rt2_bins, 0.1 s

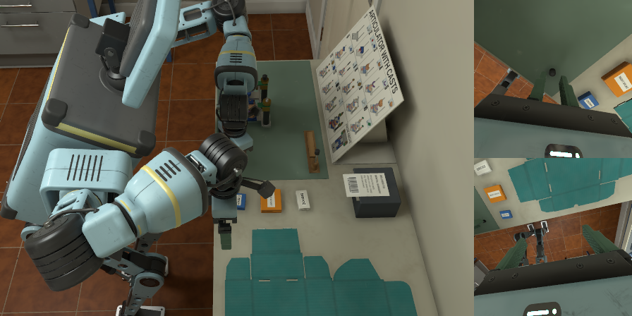R 375 -328 278, 0 0 -100, 0 -100 0, 110. L 401 31 44, 1 1 -100, 51 -86 0, 27. Base. Camera 397 -911 1206, 0 63 -78, 100 -2 -1

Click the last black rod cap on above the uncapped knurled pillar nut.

0 128 128 128 128 128 128 0 128 128 121 128 128 128 193 128 128 128
